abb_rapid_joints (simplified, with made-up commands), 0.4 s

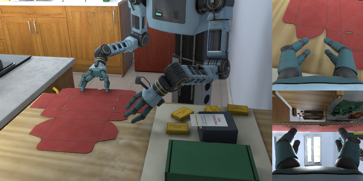R joints -20 13 -1 116 51 -43 -135, 469 -152 29, 72 52 -47, -59 81 0, 105, tips 19 -61 131, 19 60 131, -19 60 131, -19 -60 131. L joints 12 12 2 97 47 -77 43, 558 185 59, 49 -55 -68, -74 -67 1, 37, tips 19 23 131, 19 -30 132, -19 -29 131, -19 29 131. Torso joints 756. Base. Camera 1214 876 616, -63 -64 -44, -70 72 -3
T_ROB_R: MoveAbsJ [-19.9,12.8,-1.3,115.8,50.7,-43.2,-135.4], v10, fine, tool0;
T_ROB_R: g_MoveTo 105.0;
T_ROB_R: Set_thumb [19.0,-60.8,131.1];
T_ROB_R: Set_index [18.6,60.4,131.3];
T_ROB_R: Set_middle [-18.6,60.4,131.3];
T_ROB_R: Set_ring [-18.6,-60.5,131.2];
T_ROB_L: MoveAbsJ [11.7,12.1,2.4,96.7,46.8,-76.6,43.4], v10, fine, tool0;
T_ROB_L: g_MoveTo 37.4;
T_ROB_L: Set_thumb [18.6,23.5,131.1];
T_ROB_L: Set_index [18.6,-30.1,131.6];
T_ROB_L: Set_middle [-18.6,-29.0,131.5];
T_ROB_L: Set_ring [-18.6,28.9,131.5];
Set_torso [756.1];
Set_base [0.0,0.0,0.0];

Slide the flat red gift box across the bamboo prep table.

T_ROB_R: MoveAbsJ [-19.8,13.3,-2.2,112.4,52.7,-40.5,-138.0], v50, fine, tool0;
T_ROB_R: g_MoveTo 106.0;
T_ROB_R: Set_thumb [19.0,-60.5,131.7];
T_ROB_R: Set_index [18.6,60.7,131.3];
T_ROB_R: Set_middle [-18.6,60.8,131.2];
T_ROB_R: Set_ring [-18.6,-60.8,131.1];
T_ROB_L: MoveAbsJ [14.8,12.3,8.3,82.8,64.0,-69.6,18.8], v150, fine, tool0;
T_ROB_L: g_MoveTo 15.5;
T_ROB_L: Set_thumb [18.6,11.2,129.2];
T_ROB_L: Set_index [18.6,-12.9,128.7];
T_ROB_L: Set_middle [-18.6,-13.0,128.5];
T_ROB_L: Set_ring [-18.6,12.9,128.5];
Set_base [0.0,-0.1,0.0];
